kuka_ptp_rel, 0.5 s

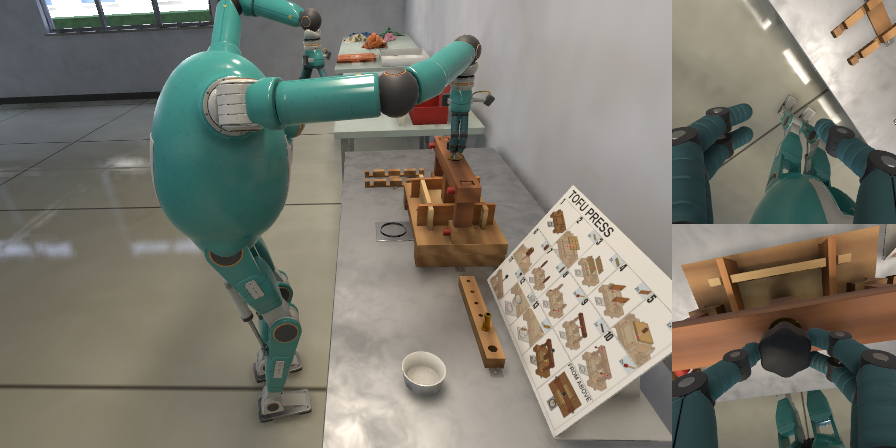R joints 93 46 -65 67 90 -97 154, 577 -190 1018, 0 0 -100, -41 -91 0, 38, tips 0 -28 145, 12 27 147, -12 27 146. L joints -3 126 20 125 -58 75 -20, 310 331 1070, 1 0 -100, 51 -86 0, 56, tips 0 37 146, 12 -36 147, -12 -36 146. Torso joints 481. Base. Camera 0 -1159 1418, 20 84 -51, 96 -26 -5

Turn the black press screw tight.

R: PTP_REL {A1 0.02, A2 0.01, A3 0.00, A4 0.10, A5 0.00, A6 -0.02, A7 0.09}
R: GRIP(51.1)
R: SET_thumb({thumb_x 0.0, thumb_y -31.2, thumb_z 8.4})
R: SET_index({index_x 0.0, index_y 26.5, index_z 5.5})
R: SET_middle({middle_x 0.0, middle_y 25.6, middle_z 5.3})
L: PTP_REL {A1 0.14, A2 -0.17, A3 -0.07, A4 0.05, A5 -0.09, A6 0.11, A7 0.03}
L: GRIP(56.2)
